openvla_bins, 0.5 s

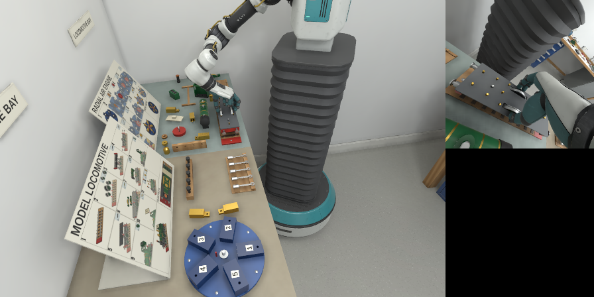R 15 -179 1129, 9 74 66, 99 -14 2, 61, tips 14 10 125, 23 84 126, 6 87 125, -10 42 59, -21 41 54. Base. Camera 1553, -8 -73 -67

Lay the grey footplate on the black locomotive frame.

128 128 128 128 128 128 200 128 121 128 128 131 128 128 131 128 128 128 130 128 128 130 128 128 128
